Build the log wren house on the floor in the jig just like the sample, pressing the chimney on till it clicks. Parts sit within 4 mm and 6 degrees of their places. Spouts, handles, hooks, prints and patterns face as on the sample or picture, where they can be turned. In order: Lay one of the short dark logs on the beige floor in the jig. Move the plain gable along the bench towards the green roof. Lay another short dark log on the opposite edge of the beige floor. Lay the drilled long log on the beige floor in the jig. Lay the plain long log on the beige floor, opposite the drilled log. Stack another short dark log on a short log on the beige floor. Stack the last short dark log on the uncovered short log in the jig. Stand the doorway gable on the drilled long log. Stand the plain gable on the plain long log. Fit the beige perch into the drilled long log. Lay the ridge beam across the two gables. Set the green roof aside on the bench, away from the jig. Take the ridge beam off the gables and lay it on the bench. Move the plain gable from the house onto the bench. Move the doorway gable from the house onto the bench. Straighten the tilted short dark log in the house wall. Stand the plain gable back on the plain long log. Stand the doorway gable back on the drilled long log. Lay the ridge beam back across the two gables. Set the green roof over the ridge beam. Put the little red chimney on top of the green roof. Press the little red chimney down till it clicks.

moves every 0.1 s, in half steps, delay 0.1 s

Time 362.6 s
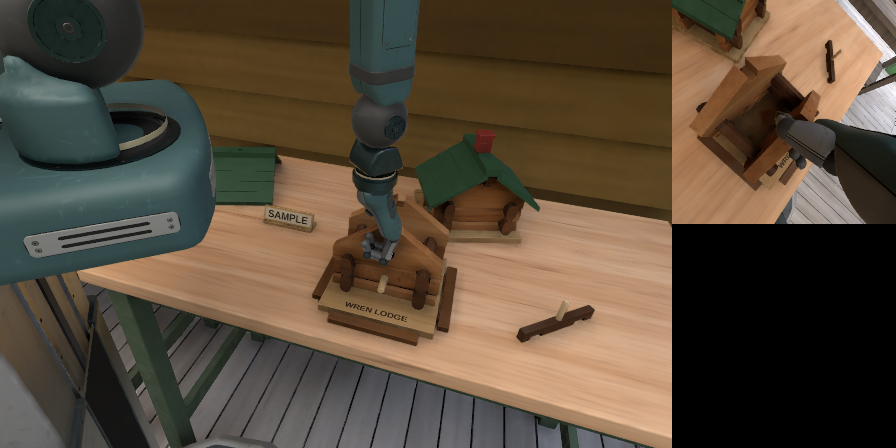C536 R511616385444580519576560475000t558585575i522557585m505558590e505469372

hold
hold
Rt516487512
Rt525476514
Rt527473512
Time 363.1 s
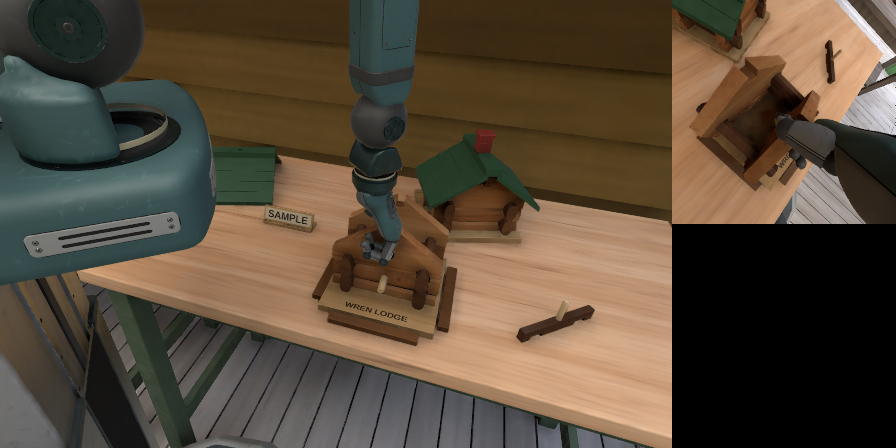C536 R511616385444580519576560475000t559584577i522557585m505558590e505469372

R500502500500500502500t510489504
Rt494505499
Rt488511498
R500498500500500500500t490509498
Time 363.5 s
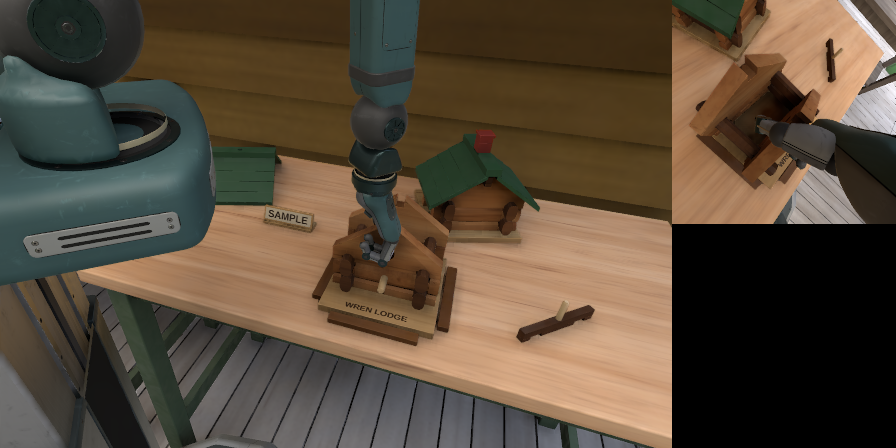C536 R510616384443580519576560475000t577567588i522557585m505558590e505469372

hold
hold
hold
R500486498
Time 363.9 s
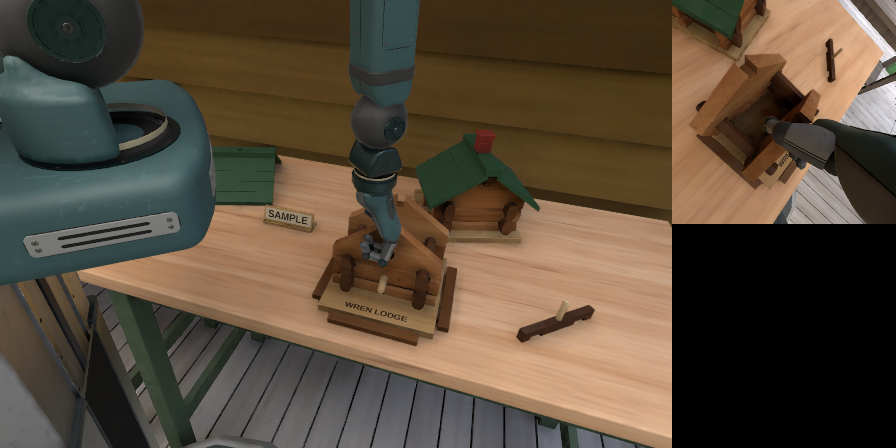C536 R510616384443580519576560475000t570573586i522557585m505558590e505469372

R500470498
R498444496
R498422496
R498410498
